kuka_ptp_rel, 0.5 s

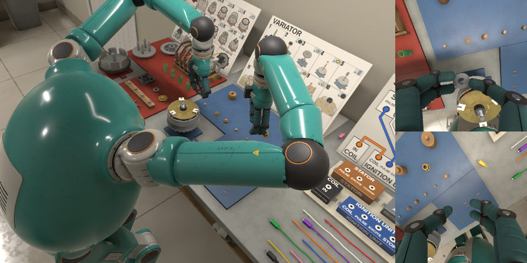R joints 127 86 -75 118 -65 98 4, 418 -240 1031, 0 -1 -100, -54 -84 0, 30, tips 0 -24 146, 12 23 147, -12 23 147. L joints 133 50 -85 108 -69 84 -18, 423 23 974, 1 0 -100, -24 -97 0, 21, tips 0 21 130, 12 -17 131, -12 -17 130. Torso joints 396. Base. Camera -118 -645 1644, 44 55 -71, 80 -60 4

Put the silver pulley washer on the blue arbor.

R: PTP_REL {A1 -0.17, A2 -0.03, A3 -0.09, A4 0.05, A5 -0.11, A6 -0.15, A7 -0.01}
R: GRIP(30.0)
L: PTP_REL {A1 4.88, A2 -2.90, A3 2.72, A4 9.90, A5 3.98, A6 -2.37, A7 13.58}
L: GRIP(6.0)
